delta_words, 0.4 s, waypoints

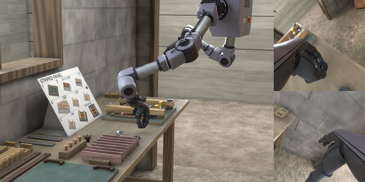R 249 360 2855, 0 100 0, -89 0 47, 96, tips 15 -12 123, 26 105 124, 5 106 125, -16 106 122, -40 102 103. L 28 550 1892, 0 100 -1, -54 -1 -84, 23, tips 14 -28 124, 22 -67 125, 5 -64 126, -11 -40 61, -27 -37 56. Base. Camera 597, 0 20 98, 100 -1 0

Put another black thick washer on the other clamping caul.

R right 0 tipaway 0t500500500i500500500r500500500 L left 1 up 79 away 36 cw 2 close 15t503479493i499509498m500511496r500499496l500499497 B500500500
